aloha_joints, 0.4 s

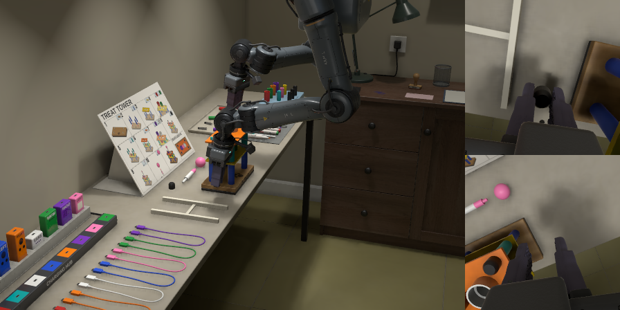R joints 10 20 -59 112 55 -102 21, 357 -91 219, 16 -4 -99, -25 -97 0, 30. L joints -24 1 -7 103 10 -69 -1, 307 219 72, 16 1 -99, 4 -100 0, 21. Torso joints 638. Base. Camera -352 2002 926, 30 -88 -37, -95 -32 0
[-0.427, 0.016, -0.124, 1.801, 0.183, -1.208, -0.022, 0.22, 0.179, 0.356, -1.037, 1.958, 0.960, -1.788, 0.359, 0.32, 0.638, 0.000, 0.000, 0.000]

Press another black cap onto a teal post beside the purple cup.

[-0.334, 0.253, -0.438, 2.033, 0.520, -1.493, 0.223, 0.00, 0.180, 0.356, -1.037, 1.957, 0.960, -1.788, 0.360, 0.32, 0.638, 0.000, 0.000, 0.000]
